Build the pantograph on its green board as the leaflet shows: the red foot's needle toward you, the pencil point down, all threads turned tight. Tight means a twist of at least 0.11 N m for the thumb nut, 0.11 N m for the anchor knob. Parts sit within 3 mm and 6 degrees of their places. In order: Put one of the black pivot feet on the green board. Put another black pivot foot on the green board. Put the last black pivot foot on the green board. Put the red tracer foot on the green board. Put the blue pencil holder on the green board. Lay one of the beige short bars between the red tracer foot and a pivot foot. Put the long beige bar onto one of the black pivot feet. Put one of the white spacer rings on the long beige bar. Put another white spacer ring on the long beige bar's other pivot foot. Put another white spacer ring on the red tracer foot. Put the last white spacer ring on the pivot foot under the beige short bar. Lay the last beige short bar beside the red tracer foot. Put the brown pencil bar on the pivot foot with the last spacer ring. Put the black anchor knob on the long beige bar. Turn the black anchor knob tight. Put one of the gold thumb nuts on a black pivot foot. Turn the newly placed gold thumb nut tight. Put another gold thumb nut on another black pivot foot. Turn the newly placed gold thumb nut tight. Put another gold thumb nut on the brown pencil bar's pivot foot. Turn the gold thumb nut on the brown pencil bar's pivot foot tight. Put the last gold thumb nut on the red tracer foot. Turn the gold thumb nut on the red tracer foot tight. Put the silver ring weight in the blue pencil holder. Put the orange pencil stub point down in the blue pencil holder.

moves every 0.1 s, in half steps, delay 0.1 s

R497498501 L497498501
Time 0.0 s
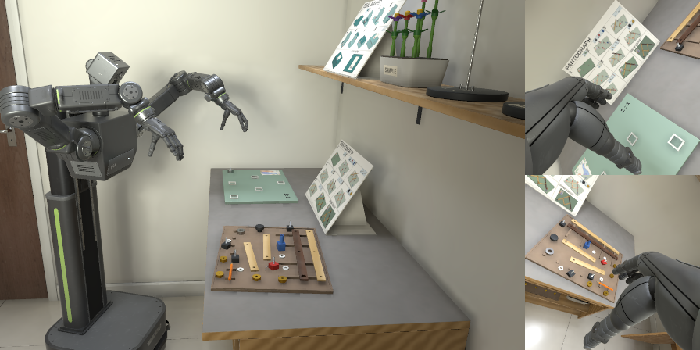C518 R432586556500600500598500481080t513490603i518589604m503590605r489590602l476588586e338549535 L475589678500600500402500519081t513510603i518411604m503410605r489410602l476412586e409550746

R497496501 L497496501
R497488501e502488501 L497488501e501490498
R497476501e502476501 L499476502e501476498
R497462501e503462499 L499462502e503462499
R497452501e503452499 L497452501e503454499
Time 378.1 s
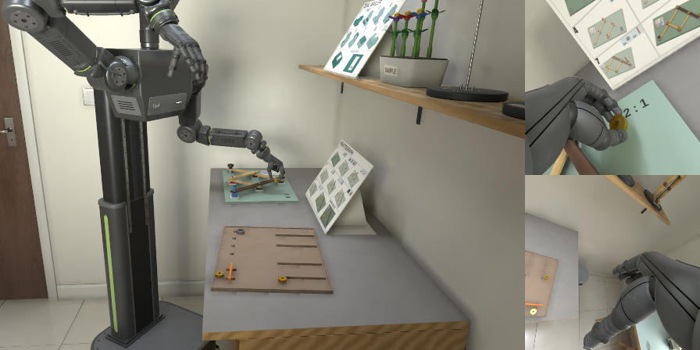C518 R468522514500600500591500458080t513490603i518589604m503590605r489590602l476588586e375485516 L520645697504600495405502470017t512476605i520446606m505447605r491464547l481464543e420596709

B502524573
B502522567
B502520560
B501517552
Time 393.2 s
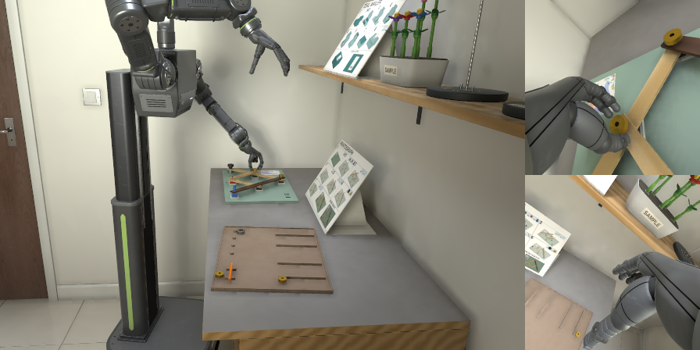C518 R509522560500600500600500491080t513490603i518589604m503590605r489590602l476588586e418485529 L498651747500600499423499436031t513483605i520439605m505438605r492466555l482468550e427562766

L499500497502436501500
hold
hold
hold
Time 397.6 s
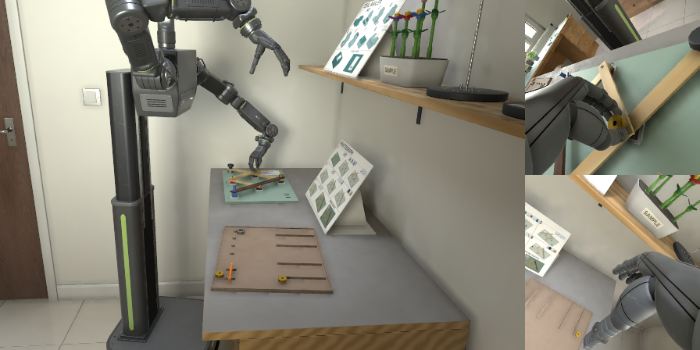C518 R509522560500600500600500491080t513490603i518589604m503590605r489590602l476588586e418485529 L498652747500600500563500577016t513475604i519447605m504445605r491464547l482465543e460560758

Lt498486496
Lt499493499i500503500m500504499
L501500498500494500500t500501500i500499500m500501500
L500496500500468500500m500499500
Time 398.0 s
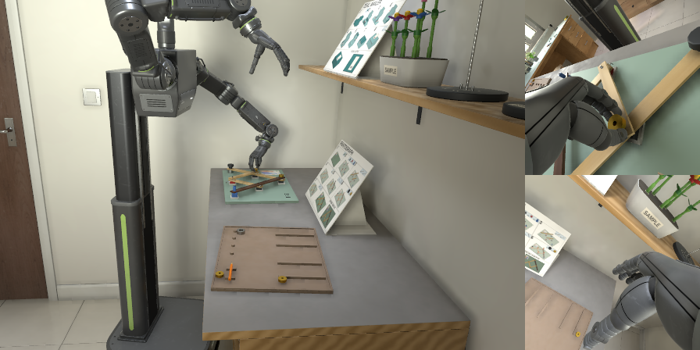C518 R509522560500600500600500491080t513490603i518589604m503590605r489590602l476588586e418485529 L498652747500600500563500578018t513476605i520447605m504445606r491464547l482465543e460560758

L500496500500436500500t500501500i500498500m500498500
L499496502500406500500t499501500i500498500m500497500
L497496501500388500500t500503500i500497500m500497500
L497496501500378500500t500505500i500494500m500495500r500500502l500500502
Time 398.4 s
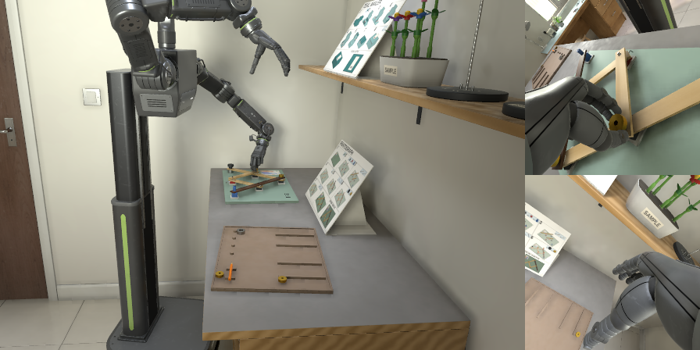C518 R509522560500600500600500491080t513490603i518589604m503590605r489590602l476588586e418485529 L499651747500600500527500596022t513478605i520444605m504443606r491464547l482465543e455558761

L496498500500374500500r500502505l501502504
L495498501500372500500i500497500m501498500r500501503l501503504
L495498501500376500500r500501505l501501504
L496498502500392500500r500501504l500500502
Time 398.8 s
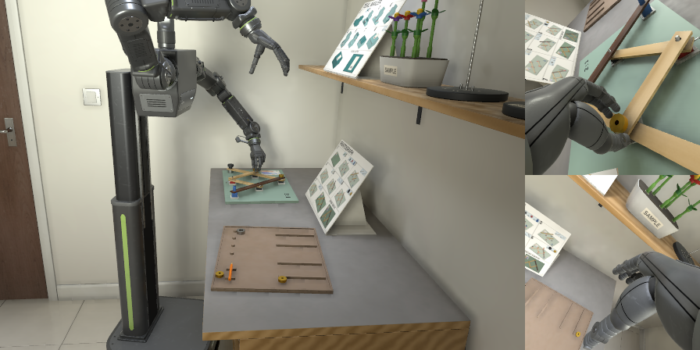C518 R509522560500600500600500491080t513490603i518589604m503590605r489590602l476588586e418485529 L498651747499600500452499588031t513482605i520439605m505439606r491465551l482467547e445551768

L496498502501410498500l500500502
L497498501499422497500
L496498500501426498500l500500501
L496498500500424500500
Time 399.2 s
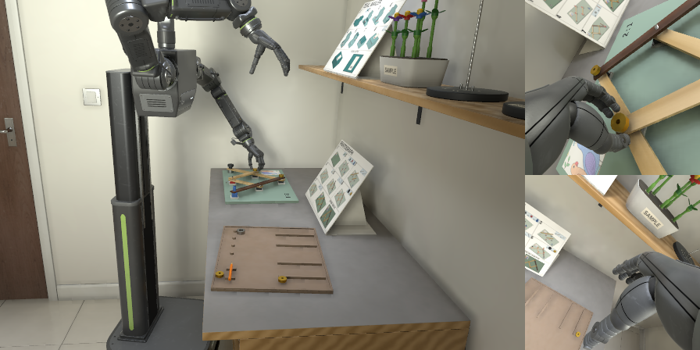C518 R509522560500600500600500491080t513490603i518589604m503590605r489590602l476588586e418485529 L498651747500600500413500548031t513483605i520439605m505439606r491466555l482467549e438547771

L498498499501420498500
L500498500499408497500
L499500497499394497500
L499500497498382499500e470570475
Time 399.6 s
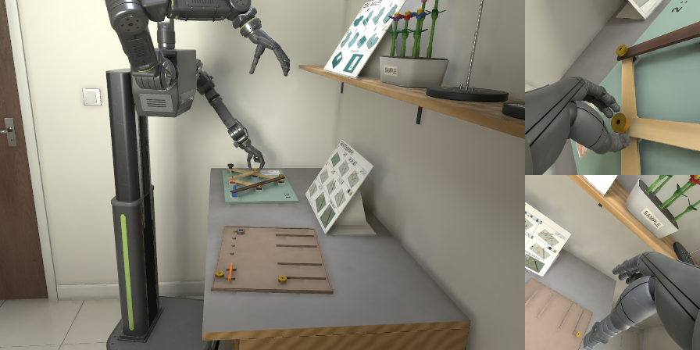C518 R509522560500600500600500491080t513490603i518589604m503590605r489590602l476588586e418485529 L498651747500600500400500498031t513483605i520439605m505439606r491466555l482467550e431551770

L498500496500376500500
L500500496501378498500
L500500496503388499500e501594447
L502500497502416501500
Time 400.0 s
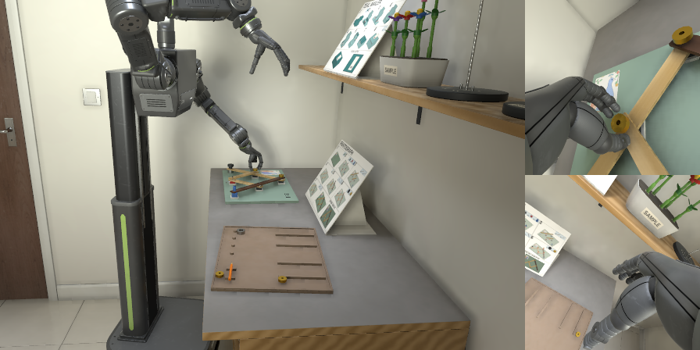C518 R509522560500600500600500491080t513490603i518589604m503590605r489590602l476588586e418485529 L498651747500600499434500424031t513483605i520439605m505439606r491466555l482467550e426569762

L502500497500454500500
hold
hold
hold
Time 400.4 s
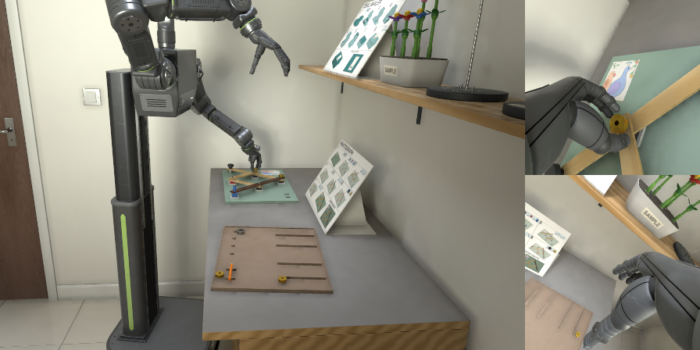C518 R509522560500600500600500491080t513490603i518589604m503590605r489590602l476588586e418485529 L498651747500600499451500413031t513483605i520439605m505439606r491466555l482467550e427574759

Lt500499500m500501500
Lt500494500i500505500m500506500
hold
Lt500495500i500505500m500506500
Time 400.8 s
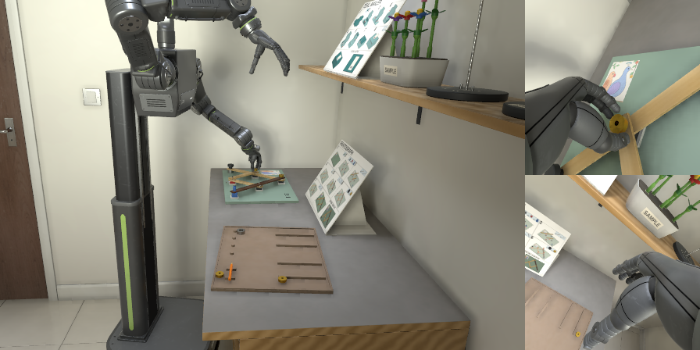C518 R509522560500600500600500491080t513490603i518589604m503590605r489590602l476588586e418485529 L498651746500600500451500413026t513480605i520441605m505442606r491466555l482467550e427574759

Lt500495500i500505500m500506500
L497498501501502498500t500500499i500505500m500501500
Lt500501500i500505500
Lt500495499i500501500m500504499
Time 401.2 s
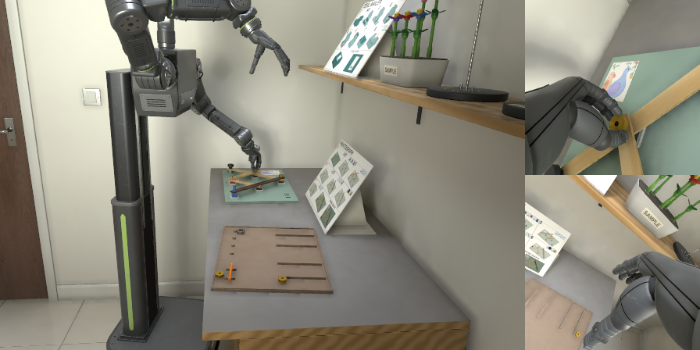C518 R509522560500600500600500491080t513490603i518589604m503590605r489590602l476588586e418485529 L498651747501600500450500413020t513479605i520447606m505445606r491466555l482467550e427573760

L498500499500506500500t501488498i499502499m500507498r500500499l501500499
L498500499500528500500t501488497r500500497l501500498
L498500499502556501500t501488497i499504498m499507497
L497500501500584500500t500488497i499505498l501500498
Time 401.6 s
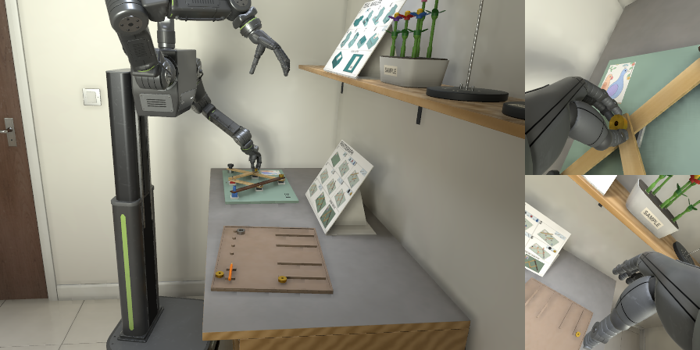C518 R509522559500600500600500491080t513490603i518589604m503590605r489590602l476588586e418485529 L498652746501600500438501422017t514476605i520446605m505446606r491466553l482467548e427570762

L497500501500600500500t499489497r500500498l501500498e515414546
L497500501500610500500t499487496m500507497r500500498
L497500501500612500500t499486496i500506499m500508497r500500498l500500498
L496498502500614500500t499484495r500500498l500500498
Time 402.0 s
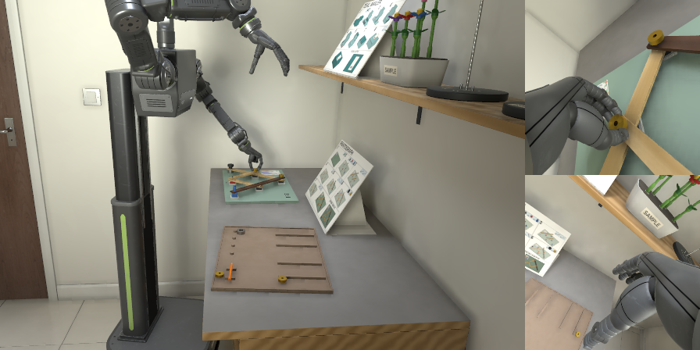C518 R509522560500600500600500491080t513490603i518589604m503590605r489590602l476588586e418485529 L498652746501600501406501467017t514476605i519447605m505447605r492467551l483467546e428559768

L497498505499610502500r500500498
L497500505499598502500t498484495i499506498r500499498l500499498
L498500503500582500500m500509497
L499500502500572500500
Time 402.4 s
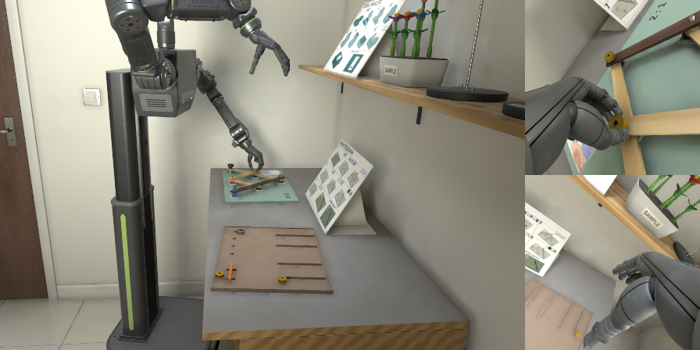C518 R509522559500600500600500491080t513490603i518589604m503590605r489590602l476588586e418485529 L498652747500600500407500536016t514476604i520447605m505446606r492466548l482466543e435549771

L499498502500578500500
L499500502500594500500t498485495m500509496r500499499l500499499
L499500502499606502500
L499500502501612503500
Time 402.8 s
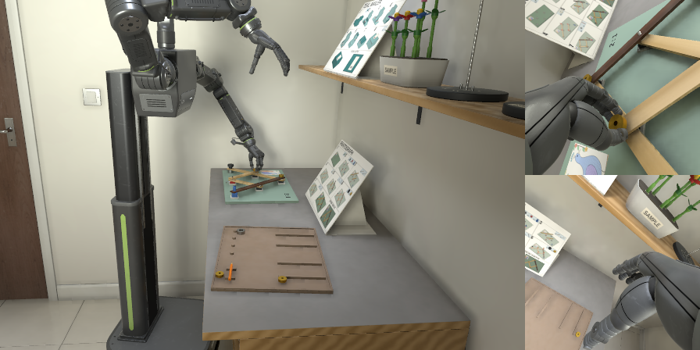C518 R509522560500600500600500491080t513490603i518589604m503590605r489590602l476588586e418485529 L498652746501600500432501574016t513476604i520447605m505446606r492465548l482465543e441547770

L499500502502612501500
L500500500502612501500
L502500501502614501500
L502500501502614501500
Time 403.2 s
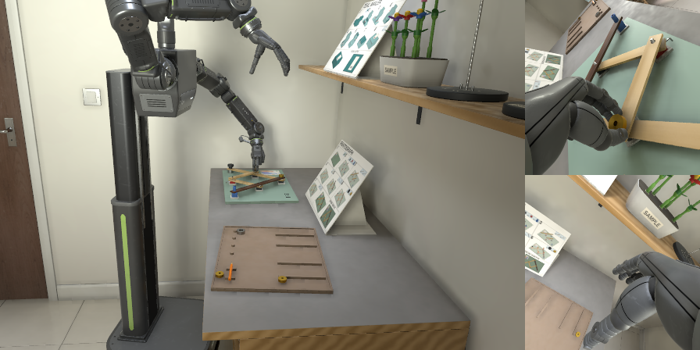C518 R509522560500600500600500491080t513490603i518589604m503590605r489590602l476588586e418485529 L498652747500600500495500600016t513476604i520447605m505446606r492465547l482465542e449553766

L503500499502608501500
L501500498500598500500
L503500499500572500500
hold
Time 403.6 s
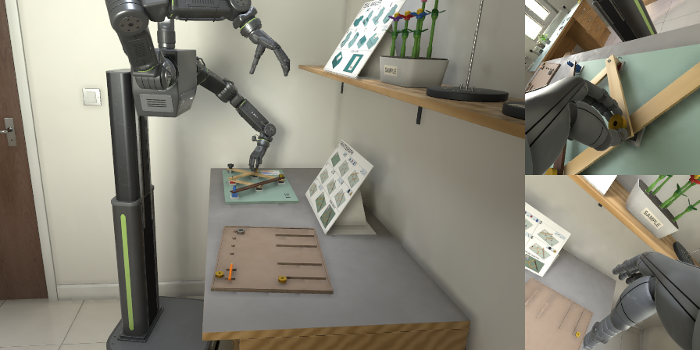C518 R509522560500600500600500491080t513490603i518589604m503590605r489590602l476588586e418485529 L498652747500600500556500583016t513476604i520447605m505446606r492465547l482465542e459558760

hold
hold
hold
Lt499487496i499505498m500508497r500499500
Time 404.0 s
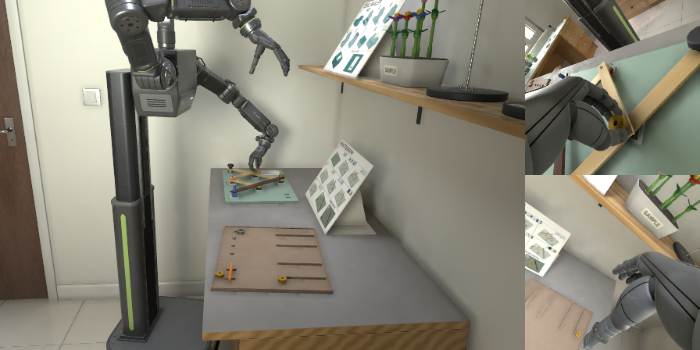C518 R509522560500600500600500491080t513490603i518589604m503590605r489590602l476588586e418485529 L498652747500600500564500577016t513476604i520447605m505446606r492465547l482465542e462559758

L500498500501496498500t499494499i500502500m500504499
L500498500500470500500t500501500i500499500m500499500r500501500
L498496499500436500500t500501500r500501500
L498496499500404500500t500502500i500498500m500499500
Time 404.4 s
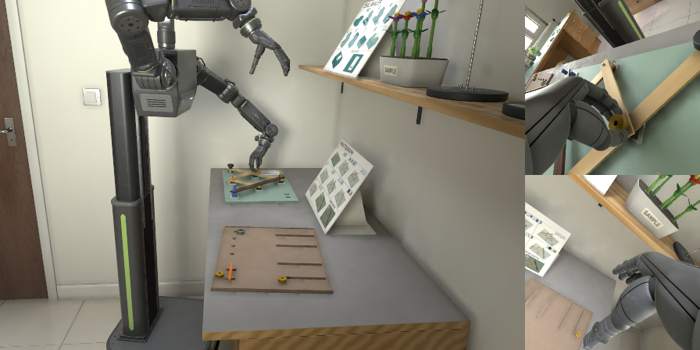C518 R509522559500600500600500491080t513490603i518589604m503590605r489590602l476588586e418485529 L498652747500600500556500583019t513477605i520446605m505444606r492465547l482465542e461558758

L497496501500386500500t500502500i500498500m500498500e443466541
L496496502498376499500t500503500i500496500m500496500
L496498502498372499500t500505500i499494500m500495500r500501502l501502502
L495500501500370500500t500504500m500496499r500501505l500502504
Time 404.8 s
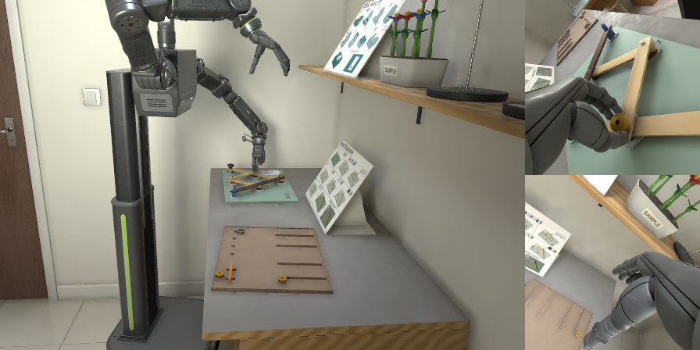C518 R509522560500600500600500491080t513490603i518589604m503590605r489590602l476588586e418485529 L499651747500600500490500600025t513480605i520443605m505441606r492465547l482465542e452554765

L495498501500374500500t500502500i500497500l500501503
L495498501500396500500l500501505
L495498501500422500500r500500502
L497498501501440498500
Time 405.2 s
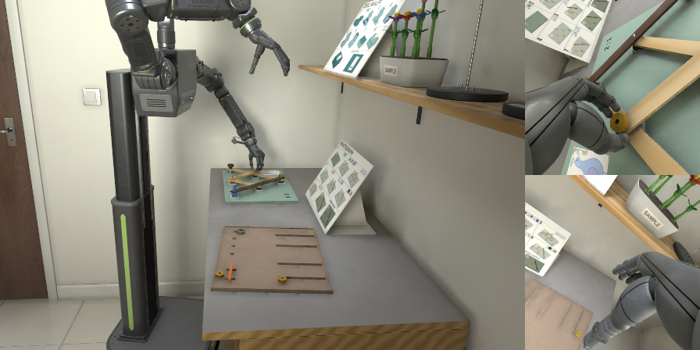C518 R509522560500600500600500491080t513490603i518589604m503590605r489590602l476588586e418485529 L498651747499600500427499569032t512483605i520438605m505438605r492466552l482467547e442547770

L497498501501446498500r500500502
L498498499501448498500l500500501
L498498499500448500500r500500502
L497498501498448499500e444536497
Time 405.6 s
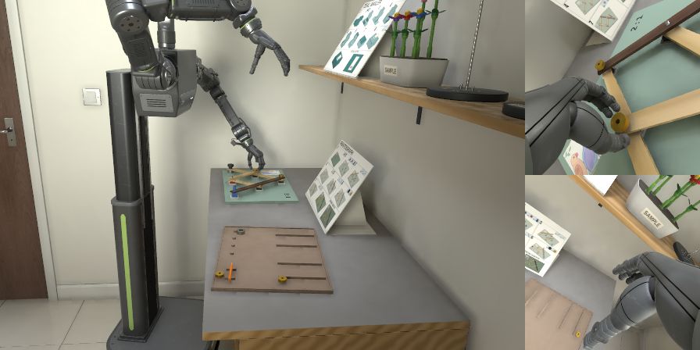C518 R509522560500600500600500491080t513490603i518589604m503590605r489590602l476588586e418485529 L498651747500600501408499540032t512483605i520438605m505438605r492466554l482468549e437547771

L499498502499446497500
L499498502501438498500
L500498500501416498500
L499498497501392498500e432594457
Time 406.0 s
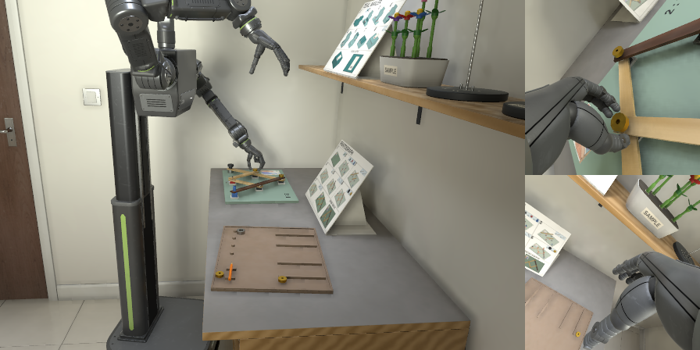C518 R509522560500600500600500491080t513490603i518589604m503590605r489590602l476588586e418485529 L498651747499600500400499498032t512483605i520438605m505438605r492466555l482468550e424557769

L499500497501378498500
L500498496501374498500
L500500496501382498500e486618415
L500500496501400498500
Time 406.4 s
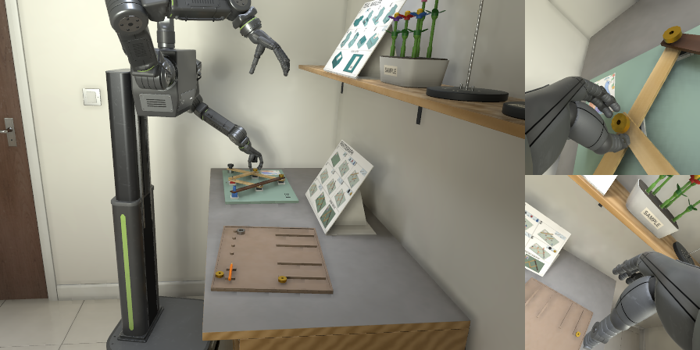C518 R509522560500600500600500491080t513490603i518589604m503590605r489590602l476588586e418485529 L498651747500600500422499437032t512483605i520438605m505438605r492466555l482468550e417572760

L503500495501438498500
hold
L503500499
hold
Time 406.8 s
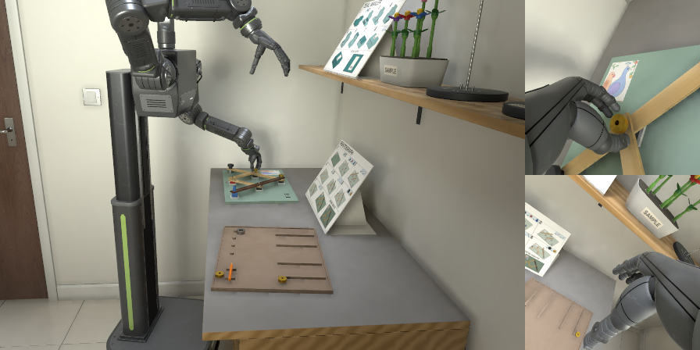C518 R509522559500600500600500491080t513490603i518589604m503590605r489590602l476588586e418485529 L498652747500600500450500414032t512483605i520438605m505438605r492466555l482468550e417584750

hold
Le508494507
Le522476525
Le538458541
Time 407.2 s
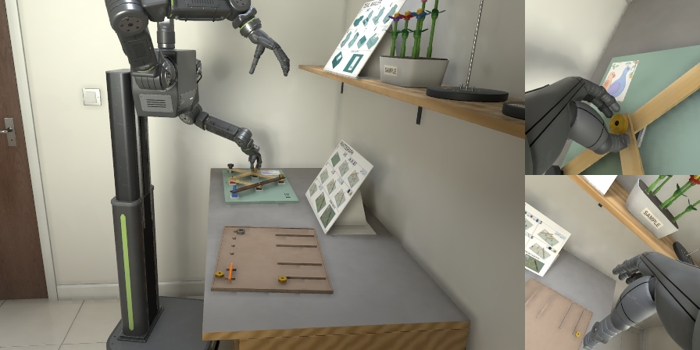C518 R509522560500600500600500491080t513490603i518589604m503590605r489590602l476588586e418485529 L498652746500600500450500414032t512483605i520438605m505438605r492466555l482468550e418584750

L500498500e548448549
Le552446545
Le544454536
L496498502
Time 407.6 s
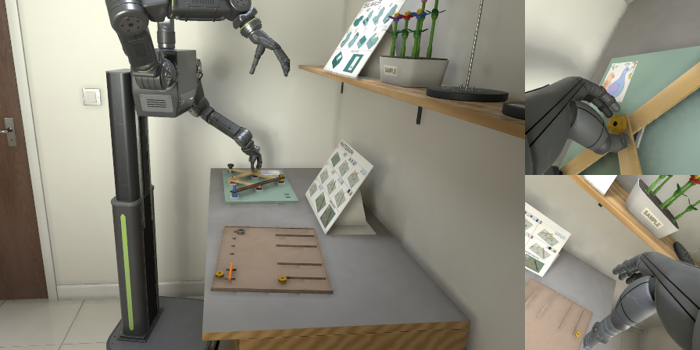C518 R509522560500600500600500491080t513490603i518589604m503590605r489590602l476588586e418485529 L499652746501600501449501414032t512483605i520438605m505438605r492466555l482468550e427574759

hold
hold
hold
hold
Lt500499500
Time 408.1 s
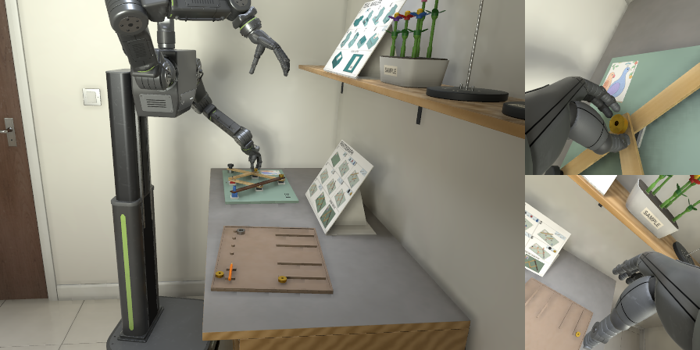C518 R509522560500600500600500491080t513490603i518589604m503590605r489590602l476588586e418485529 L498652747500600500449500414032t512483605i520438605m505438605r492466555l482468550e428573760

Lt500495500i500505500m500504500
Lt500495500
Lt500495500i500505500m500504500
Lt500495500i500505500m500504500
Lt500501500i500505500m500504500
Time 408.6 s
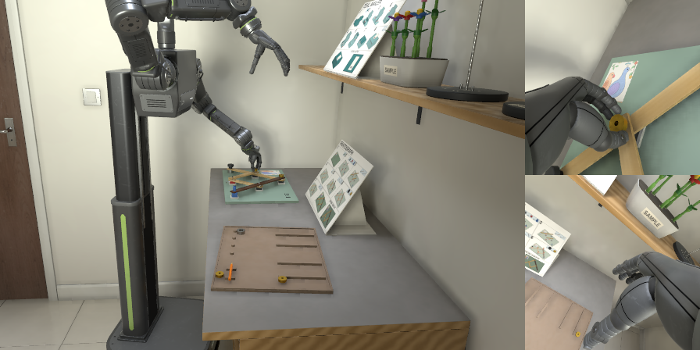C518 R509522560500600500600500491080t513490603i518589604m503590605r489590602l476588586e418485529 L498652746500600500449500414021t513477605i520444605m505443605r492466555l482468550e428573760

L499498502500502500500t500501500i500505500m500504500
Li499500500m500505500
L498500499500506500500t501492498i499502499m500501499
L497500498500530500500t501487497i499503499m500501499r500500498l501499498
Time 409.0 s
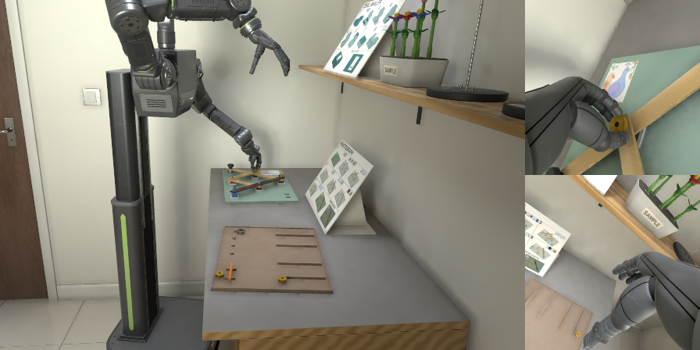C518 R509522560500600500600500491080t513490603i518589604m503590605r489590602l476588586e418485529 L499652747500600500449500414020t512479605i520447606m505446605r492466555l482468550e428572760

L497502498500560500500t501486497i499505499m500502499
L497500501500588500500t500489497m500504498r500500497
L497500501500606500500t500489497i499507498m500505498l500500498
L496500502500616500500t500488496m500506497r500500498
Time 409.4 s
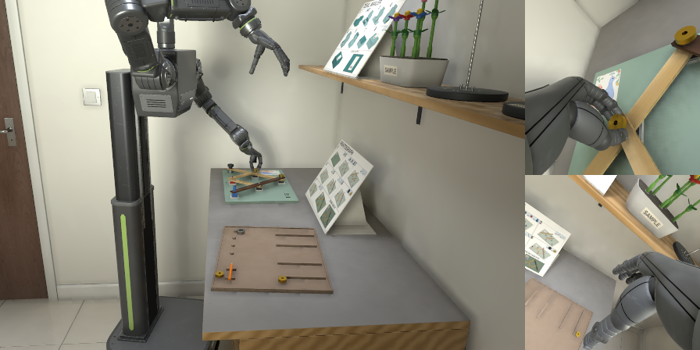C518 R509522559500600500600500491080t513490603i518589604m503590605r489590602l476588586e418485529 L498652746500600500415500447017t513476604i520447606m505445605r492466553l482467548e428562766

L496500502500620500500t500486496i499508497m500506498r500500498l500500498
L496500502500620500500r500500498l500500498
L496500502499618502500i499507498r500500498
L498498503500610500500r500500498l500499498
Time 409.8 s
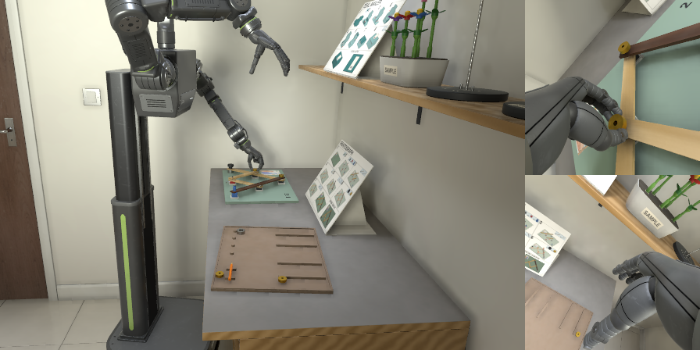C518 R509522560500600500600500491080t513490603i518589604m503590605r489590602l476588586e418485529 L498652746500600501400500508017t513476604i520447605m505446605r492466550l482467545e431553770

L500498504500600500500e552476498
L498498503500598500500
L496500502501606503500r499499499l500499499
L496500502501614503500
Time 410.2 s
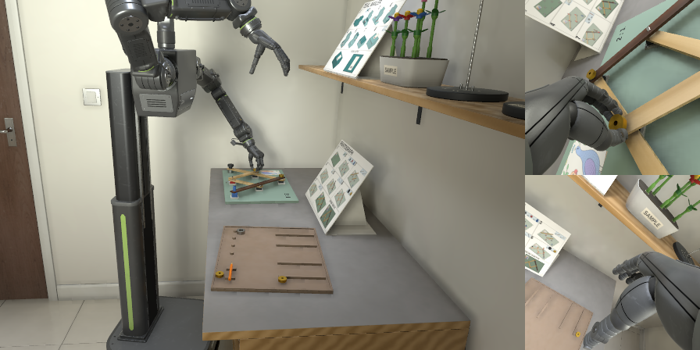C518 R509522560500600500600500491080t513490603i518589604m503590605r489590602l476588586e418485529 L498652747501600500425500566017t513476604i520447605m505446605r492466549l482466544e439548770

L499500502499618502500
L500500500500620500500
L500500500500620500500t499486496r500499499
L500500500502616501500e568534459
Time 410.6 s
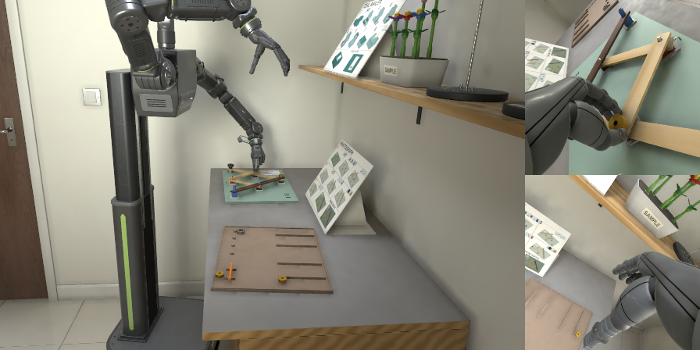C518 R509522560500600500600500491080t513490603i518589604m503590605r489590602l476588586e418485529 L498652747501600500488500599017t513476604i520447605m505446605r491466548l482465543e446554767

L503500499502608501500
L503500499502586501500
L501500498500552500500
hold
